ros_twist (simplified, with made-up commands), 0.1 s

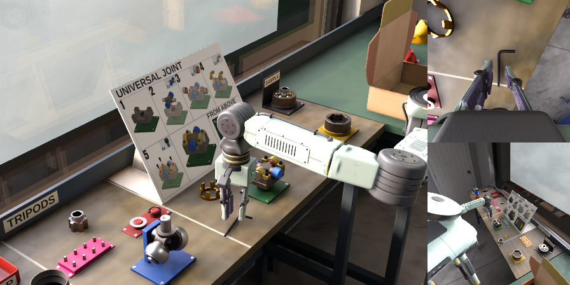R 678 220 37, 0 0 -100, -97 22 0, 24. Base. Camera 498 1368 876, 17 -86 -49, -98 -20 0

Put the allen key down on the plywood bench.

twist: {linear: {x: 0.000, y: 0.001, z: 0.192}, angular: {x: 0.00, y: 0.00, z: 0.00}}
gripper: {position: 0.050}
cmd_vel: {linear: {x: 0.000, y: 0.000}, angular: {z: 0.00}}
